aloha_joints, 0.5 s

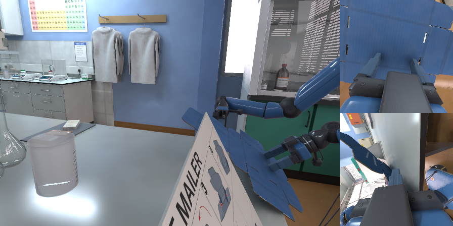R joints 17 31 62 68 -107 -4, 592 -165 857, 0 93 -38, 0 -38 -93, 0. L joints -57 -13 119 -43 -76 56, 404 -13 809, 79 0 -61, 0 -100 0, 84. Torso joints 593. Base. Camera 609 737 1167, 24 -93 -26, -97 -25 3
[-0.995, -0.223, 2.069, -0.752, -1.320, 0.983, 0.89, 0.296, 0.534, 1.084, 1.183, -1.862, -0.068, 0.00, 0.593, 0.000, 0.000, 0.000]

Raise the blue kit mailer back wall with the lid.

[-0.992, -0.224, 2.068, -0.749, -1.319, 0.979, 0.89, 0.167, 0.485, 1.073, 1.177, -1.720, -0.072, 0.00, 0.593, 0.000, 0.000, 0.000]
